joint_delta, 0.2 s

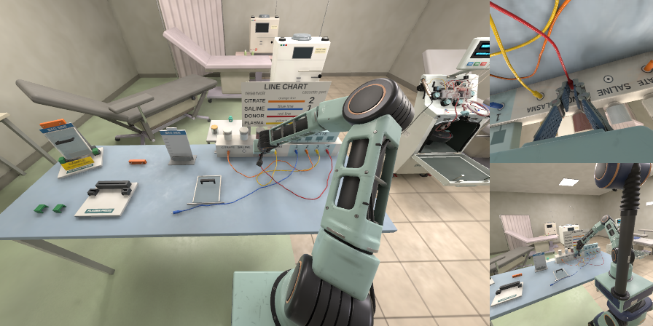R joints 30 52 46 107 68 -30 -86, 679 49 68, 62 1 -79, -1 100 1, 11. Torso joints 387. Base. Camera 1 135 675, 70 0 -71, 0 -100 0

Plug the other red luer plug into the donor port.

R496505496488500503496489 B500500500
